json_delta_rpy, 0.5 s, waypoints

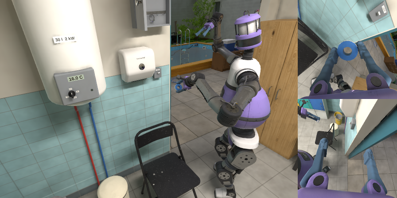R 381 -282 1454, 62 48 -63, 58 -82 -5, 100. L 489 193 1141, 64 -52 -56, 10 -67 74, 52. Camera 318 1326 1622, 30 -84 -45, -95 -31 -6

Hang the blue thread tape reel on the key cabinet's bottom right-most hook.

{"right": {"position": {"x": -0.1, "y": -0.2, "z": 0.0}}, "left": {"position": {"x": 34.4, "y": -71.7, "z": 181.5}, "rotation": {"roll": -14.2, "pitch": -3.8, "yaw": 7.3}, "grip": 0.46}}
